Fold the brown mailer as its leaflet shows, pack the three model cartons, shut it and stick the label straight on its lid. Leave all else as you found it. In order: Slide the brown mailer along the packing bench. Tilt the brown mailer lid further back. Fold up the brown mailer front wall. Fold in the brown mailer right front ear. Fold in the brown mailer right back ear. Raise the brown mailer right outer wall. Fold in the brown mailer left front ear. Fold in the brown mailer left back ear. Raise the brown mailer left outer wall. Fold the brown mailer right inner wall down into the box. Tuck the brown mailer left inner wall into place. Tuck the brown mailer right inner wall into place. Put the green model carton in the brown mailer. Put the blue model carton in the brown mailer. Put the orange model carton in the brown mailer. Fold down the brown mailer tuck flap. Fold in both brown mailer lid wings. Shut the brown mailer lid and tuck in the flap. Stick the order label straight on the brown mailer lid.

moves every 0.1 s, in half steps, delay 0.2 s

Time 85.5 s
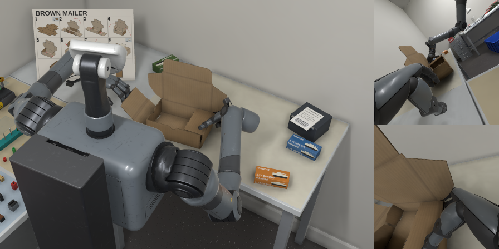C542 R526789578417554518537528588077t517476616i528595626m506543575r487540567e536769460 L442788602540591488414542530051t516487623i527419624m506419625r484419621e377745536

Rm500501500 L547470483523490495500
L549474482523490495500
L552478482520490495500
Rm500500501 L553482481519492496500
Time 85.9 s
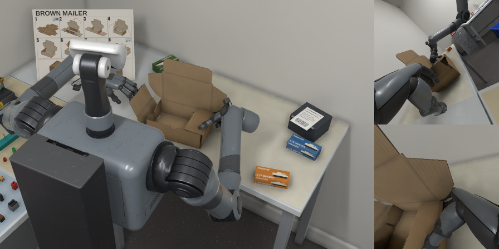C542 R526789578417554518537528588077t517476616i528595626m506544575r487540567e536768460 L451782598542590505413539530051t516487623i527419624m506419625r484419621e369747529

L554484482513496496500
L554488482506498497500m500500499
L556498484502498496500
L556508487500500494500
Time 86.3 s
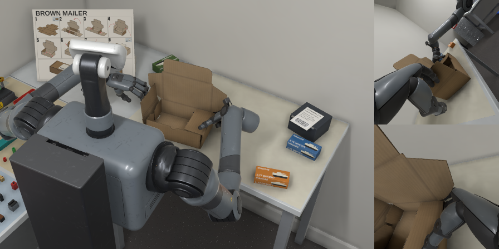C542 R526789578417554518537528588077t517476616i528596626m506544575r487540567e536768461 L463777594545587520412538530051t516487623i527419624m506419625r484419621e368749525

L553518489499500493500
L551528493
L550536495500500500500i500494501m500500501
L547542498501500507500
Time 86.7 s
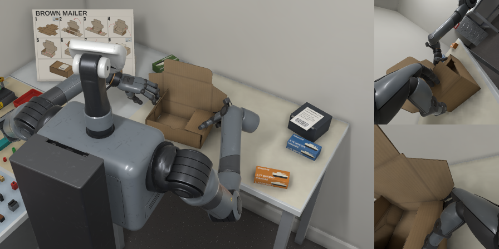C542 R526789578418554518537528588077t517476616i528596626m506544575r487540567e536768460 L473778591547586520414541529049t516487623i526424624m506419624r484419621e371752526

L535550503501500513500i500495501
L524552508502502514500t500497500i500502500m500503500r500503500
Rm500499501 L510538510501502516500t501495500m500502500r500504500
L504524510499502517500t501493499i500506499m500502499r501506500
